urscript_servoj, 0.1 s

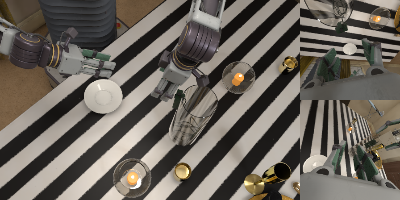R joints 90 23 -89 79 -43 52 -86, 595 150 321, -15 84 -52, 85 38 37, 34. L joints -53 142 47 66 135 -87 87, 670 325 359, -7 -20 -98, 95 -32 0, 74. Torso joints 324. Camera 1092 209 1162, -41 8 -91, 2 100 8
servoj([1.5657, 0.3928, -1.5457, 1.3849, -0.7530, 0.9129, -1.4994]) # right
rq_move(177) # right
servoj([-0.9254, 2.4814, 0.8162, 1.1514, 2.3584, -1.5176, 1.5159]) # left
rq_move(87) # left
set_torso([0.324])

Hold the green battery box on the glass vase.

servoj([1.4808, 0.3778, -1.5216, 1.3789, -0.7233, 0.7734, -1.4710]) # right
servoj([-0.9445, 2.4994, 0.8203, 1.1259, 2.3658, -1.5046, 1.5473]) # left
